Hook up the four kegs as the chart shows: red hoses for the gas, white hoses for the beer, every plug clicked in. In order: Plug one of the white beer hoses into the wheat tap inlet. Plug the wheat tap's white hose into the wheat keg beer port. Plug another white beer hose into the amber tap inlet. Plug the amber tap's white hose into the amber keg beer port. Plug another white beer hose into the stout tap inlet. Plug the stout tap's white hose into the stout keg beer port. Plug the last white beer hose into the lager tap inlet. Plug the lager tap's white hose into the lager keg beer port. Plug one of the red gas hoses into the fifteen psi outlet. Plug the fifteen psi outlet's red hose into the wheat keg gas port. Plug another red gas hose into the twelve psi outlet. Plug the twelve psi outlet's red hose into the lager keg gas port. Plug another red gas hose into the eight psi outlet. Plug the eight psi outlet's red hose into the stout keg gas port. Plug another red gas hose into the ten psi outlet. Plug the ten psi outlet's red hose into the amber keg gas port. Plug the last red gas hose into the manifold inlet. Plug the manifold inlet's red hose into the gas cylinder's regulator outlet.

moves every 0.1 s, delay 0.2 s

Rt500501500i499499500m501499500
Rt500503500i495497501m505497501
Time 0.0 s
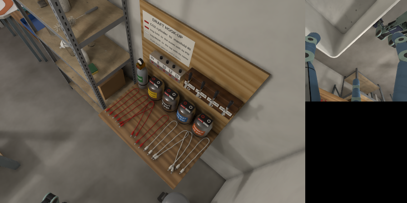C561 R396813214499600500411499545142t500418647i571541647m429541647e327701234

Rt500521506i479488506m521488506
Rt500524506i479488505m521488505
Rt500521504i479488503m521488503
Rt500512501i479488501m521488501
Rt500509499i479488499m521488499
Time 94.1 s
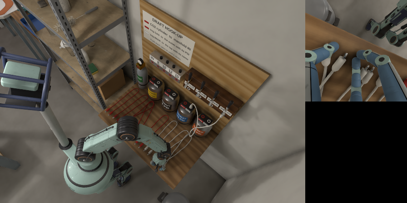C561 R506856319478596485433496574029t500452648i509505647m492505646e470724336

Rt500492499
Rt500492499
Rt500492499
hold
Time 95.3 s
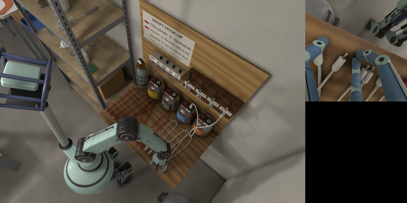C561 R506856319478596485433496574042t500432647i509505647m492505646e470724336

R500499500
R500493500
R501488501
R507490502497503505500
R513494504494506510500
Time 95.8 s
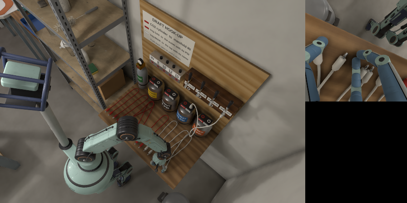C561 R506855319478596485433496574042t500432647i509505647m492505646e469724336

R516497505492507512500
R517497505492507512500
R517497505493507511500
R515498505494506511500
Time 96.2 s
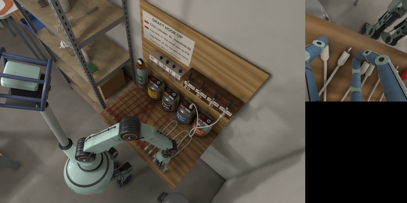C561 R510852321466592480439495579043t500432647i509505647m492505646e474729337

R509499503496504507500
hold
hold
hold
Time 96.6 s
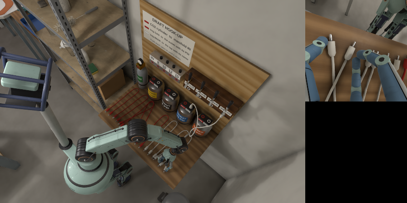C561 R516850322452584476447494584043t500432647i509505647m492505646e481739339

R501501500
Rt500509501
R500500500
Rt500509501
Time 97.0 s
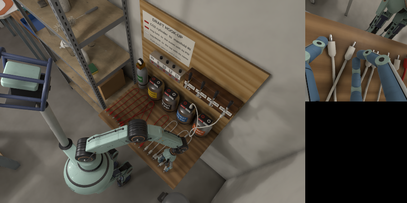C561 R516850322451584476447494584043t500432647i509505647m492505646e481740339

Rt500509500
Rt500509500
Rt500509500
Rt500509500
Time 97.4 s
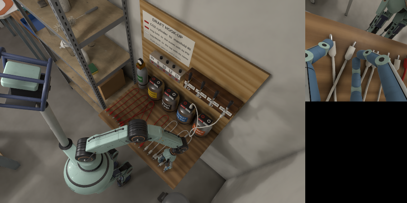C561 R516850322451584476447494584035t500444648i509505647m492505646e481740339

Rt500509499
Rt500509499
Rt500508499
Rt500507500
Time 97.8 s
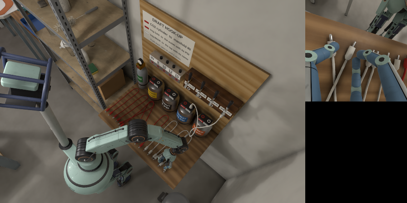C561 R516850322451584476447494584027t500456648i509505647m492505646e481740339

Rt500505500
hold
R499503501
R497508504
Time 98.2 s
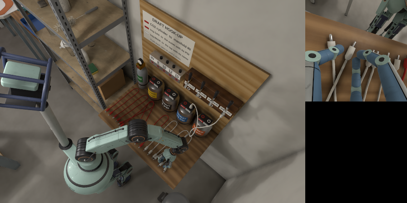C561 R516850322451584476447494584021t500465647i509505647m492505646e481740339

R497512504
R499512502
R500510500
R500508500
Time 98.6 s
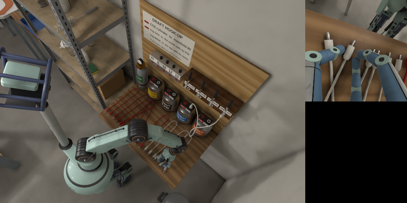C561 R515853323451584475447494584020t500466647i509505647m492505646e482741339

R500505500
hold
R500502500500499500500m498500501
hold
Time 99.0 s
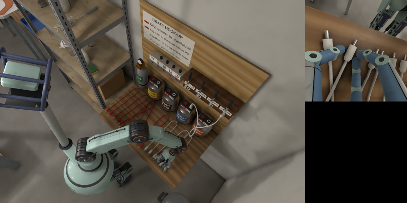C561 R515856323451584475447494584020t500466647i509505647m492505646e483743339

Rt500501499
Rt500505500i495497500m503498501
hold
Rm503497500
